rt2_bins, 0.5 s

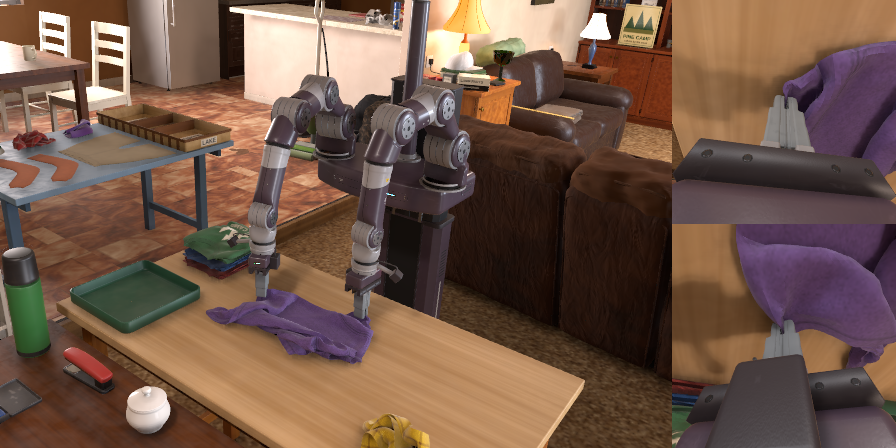R 479 -107 828, 2 0 -100, 89 45 2, 3. L 393 161 831, 2 0 -100, 100 0 2, 3. Base. Camera 1608 934 1711, -74 -53 -40, -60 80 5

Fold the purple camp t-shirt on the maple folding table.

0 128 129 167 130 116 98 254 133 137 173 127 116 128 255 128 128 128
